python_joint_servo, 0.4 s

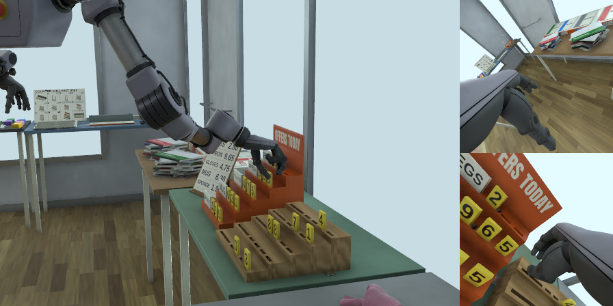R joints -12 31 80 -27 -58 79, 361 -623 184, -4 -34 -94, 50 -82 27, 20, tips 15 29 124, 22 65 126, 5 65 125, -11 40 66, -27 38 59. L joints 24 24 90 24 -77 0, 593 425 346, 0 0 -100, -100 0 0, 96, tips 15 12 123, 26 -105 124, 5 -106 125, -16 -106 122, -40 -102 103. Torso joints 715. Base. Camera -1168 -868 547, 95 24 -19, 24 -97 -2
right.servo_j([-0.202, 0.543, 1.388, -0.472, -1.014, 1.374])
right.gripper.move(0.020)
right.move_thumb(0.015, 0.029, 0.124)
right.move_index(0.022, 0.065, 0.126)
right.move_middle(0.005, 0.065, 0.125)
right.move_ring(-0.011, 0.040, 0.066)
right.move_little(-0.027, 0.038, 0.059)
left.servo_j([0.415, 0.424, 1.567, 0.426, -1.337, -0.001])
left.gripper.move(0.096)
left.move_thumb(0.015, 0.012, 0.123)
left.move_index(0.026, -0.105, 0.124)
left.move_middle(0.005, -0.106, 0.125)
left.move_ring(-0.016, -0.106, 0.122)
left.move_little(-0.040, -0.102, 0.103)
torso.move(0.715)
base.move(0.000, 0.000, 0.000)

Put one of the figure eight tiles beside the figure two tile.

right.servo_j([-0.541, 0.663, 1.443, -0.523, -0.808, 1.815])
right.move_thumb(0.015, 0.030, 0.124)
left.servo_j([0.415, 0.423, 1.567, 0.423, -1.336, -0.001])
